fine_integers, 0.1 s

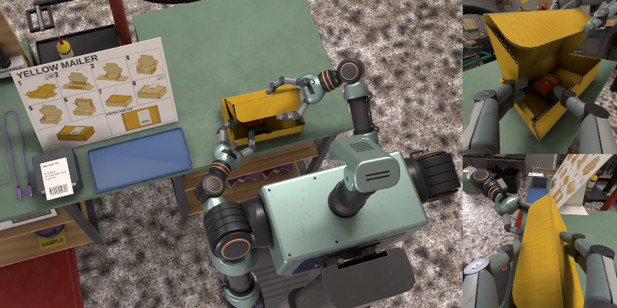R 461 -28 996, 2 86 -51, 99 3 10, 64, tips 0 -38 145, 12 38 146, -12 47 146. L 437 81 920, 74 -62 -26, -67 -72 -18, 43, tips 0 31 146, 12 -27 146, -12 -32 147. Base. Camera -186 351 2583, 31 -12 -94, -27 -96 4
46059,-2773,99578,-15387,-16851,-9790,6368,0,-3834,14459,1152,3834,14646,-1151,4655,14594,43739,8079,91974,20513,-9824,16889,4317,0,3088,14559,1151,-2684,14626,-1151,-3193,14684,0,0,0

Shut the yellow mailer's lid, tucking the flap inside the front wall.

45318,-2373,98908,-14806,-17729,-9989,5011,0,-3234,14459,1151,3234,14546,-1151,3755,14594,43622,8102,90837,20607,-10045,16724,5229,0,3705,14613,1151,-3584,14726,-1152,-2977,14585,1,7,3
